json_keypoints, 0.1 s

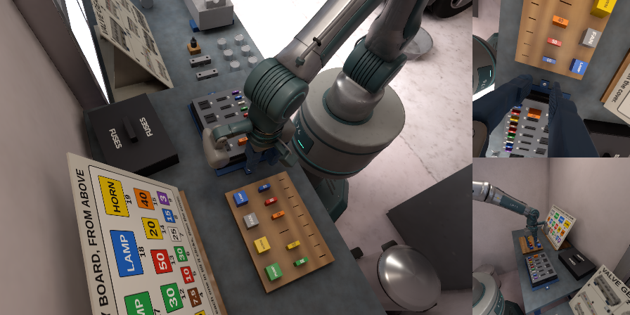R 446 210 954, 1 -1 -100, 99 14 1, 34. Camera 602 475 1524, -19 -45 -88, -96 26 7
{"arm": {"points": [444.8, 210.6, 1073.8, 419.2, 206.3, 953.6, 472.5, 213.7, 954.0]}}

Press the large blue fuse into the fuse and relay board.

{"arm": {"points": [441.3, 240.3, 1065.4, 414.8, 237.2, 945.4, 468.0, 244.5, 945.5]}}
